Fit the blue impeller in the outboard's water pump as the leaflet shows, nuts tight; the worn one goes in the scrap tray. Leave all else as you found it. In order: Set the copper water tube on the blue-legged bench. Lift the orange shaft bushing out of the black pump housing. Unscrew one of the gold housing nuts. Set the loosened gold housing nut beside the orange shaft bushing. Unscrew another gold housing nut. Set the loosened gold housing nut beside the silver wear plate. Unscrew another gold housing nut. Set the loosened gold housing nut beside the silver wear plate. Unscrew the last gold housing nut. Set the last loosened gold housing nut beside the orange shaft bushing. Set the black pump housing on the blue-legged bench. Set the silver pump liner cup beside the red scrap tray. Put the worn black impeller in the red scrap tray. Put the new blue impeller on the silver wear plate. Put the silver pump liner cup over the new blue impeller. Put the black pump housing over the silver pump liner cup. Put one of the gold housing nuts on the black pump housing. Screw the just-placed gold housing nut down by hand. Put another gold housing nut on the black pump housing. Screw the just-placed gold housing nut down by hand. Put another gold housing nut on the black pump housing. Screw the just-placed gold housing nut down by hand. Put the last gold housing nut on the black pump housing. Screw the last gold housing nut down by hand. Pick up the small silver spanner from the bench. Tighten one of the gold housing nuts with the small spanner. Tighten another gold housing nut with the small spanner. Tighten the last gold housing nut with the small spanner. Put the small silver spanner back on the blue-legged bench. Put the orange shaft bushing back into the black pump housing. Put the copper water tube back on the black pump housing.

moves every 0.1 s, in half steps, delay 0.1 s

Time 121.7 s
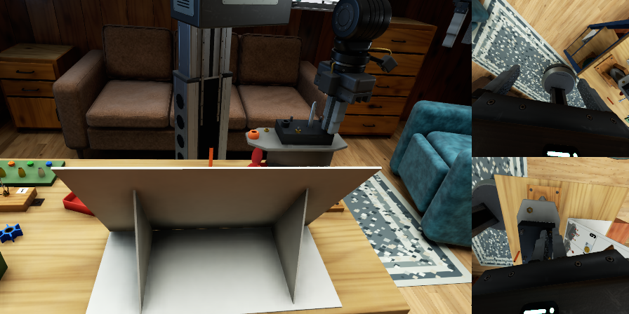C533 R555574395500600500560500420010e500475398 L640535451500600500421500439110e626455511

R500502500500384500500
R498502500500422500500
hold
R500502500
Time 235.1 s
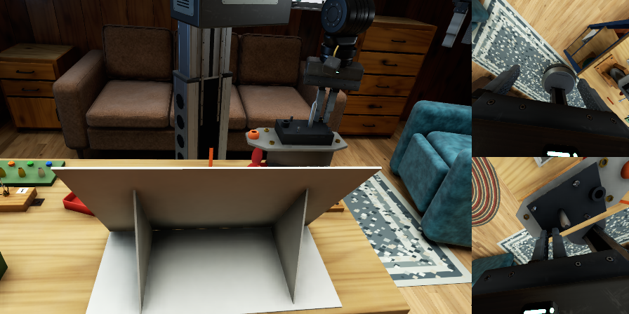C533 R553574408500600500403500526010e498483395 L640535451500600500421500439110e626455511

R500502500500628500500e498494500
R500502500500626500500e498494500
R500502500500626500500e498494500
R498502500500626500500
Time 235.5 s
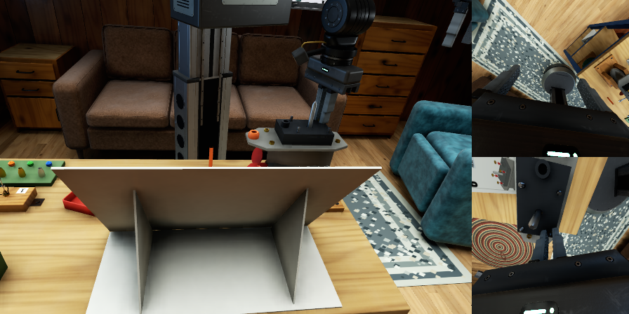C533 R553574408500600500458500591010e498483395 L640535451500600500421500439110e626455511

R500502500500626500500e498492500
R500502500500620500510
R500502500500578500508e502496502
R498502500500532500500
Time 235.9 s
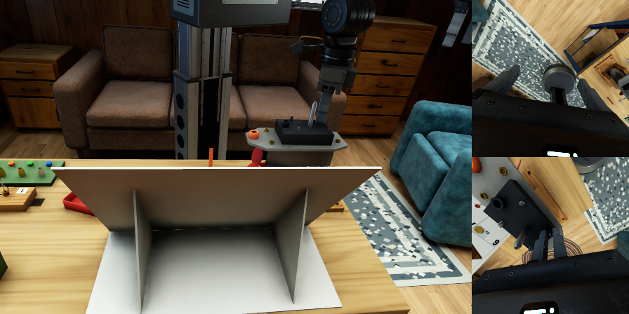C533 R553574408500600500538500592019e498483395 L640535451500600500421500439110e626455511

R500502500500506500500
R500504500500492500500
R500502500500452500500
R498502500500406500500e503474508
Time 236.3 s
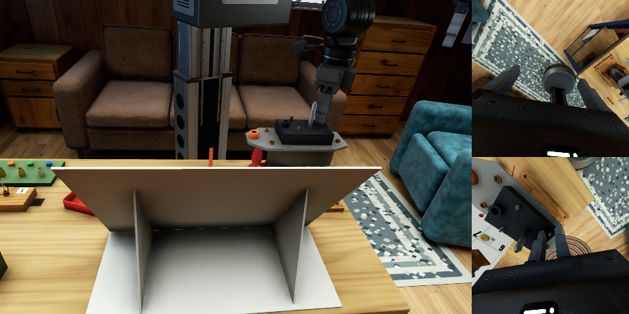C533 R553575408500600500534500594018e498483395 L640535451500600500421500439110e626455511

R498500500500378500500
R500502502500372500500
R500502502500372500500e507466513
R500502502500372500500
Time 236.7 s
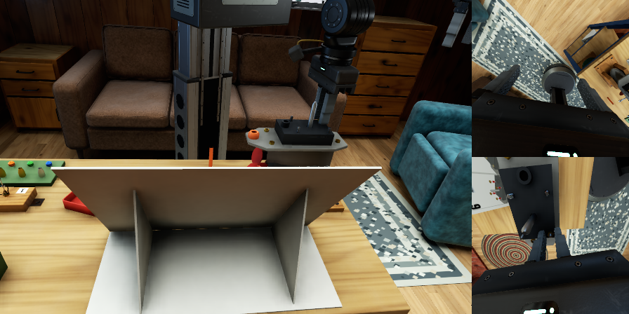C533 R553575408500600500452500588018e499478397 L640535451500600500421500439110e626455511

R500500500500374500500
R500502500500374500500e507468515
R500502500500374500500
R500502500500374500500e503482508
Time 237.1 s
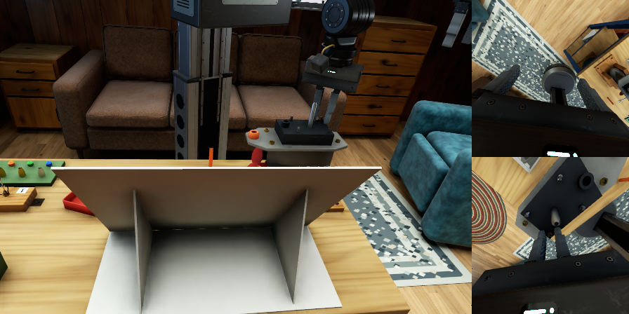C533 R553575408500600500402500520018e501473400 L640535451500600500421500439110e626455511

R500500500500372500500
R500502498500372500500e498494500
R500502500500374500500
R500504500500374500500e496498498
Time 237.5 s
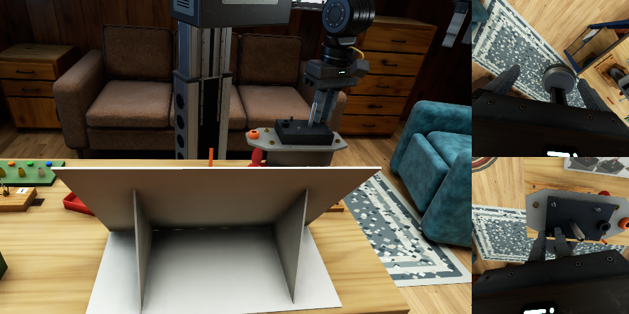C533 R553574408500600500422500437018e502471400 L640535451500600500421500439110e626455511

R500502500500374500500
R500502500500372500500e494500496
R500500502500372500500
R498502500502374500500e494498496
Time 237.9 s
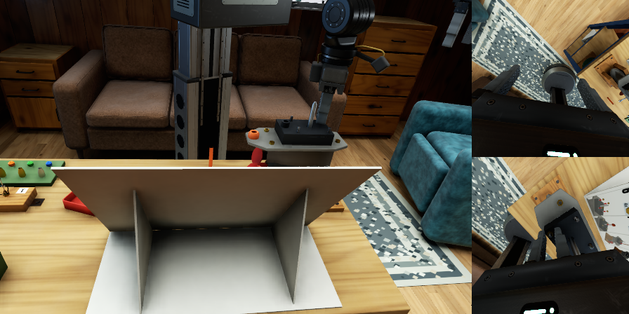C533 R553574408500600499498499400018e502472400 L640535451500600500421500439110e626455511

R500502500500374500500
R500502500500374500500e496498498
R500502500500372500500e496498498
R500502500500374500500e496500496
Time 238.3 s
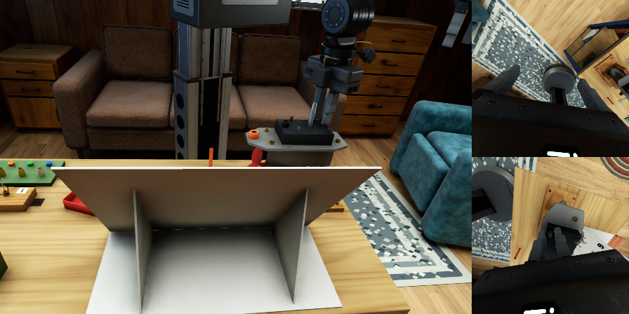C533 R553574408500600500567500426018e502471400 L640535451500600500421500439110e626455511

R500502500500372500500
R500502500500380500483
R500502500500420500500
R500502500500466500500
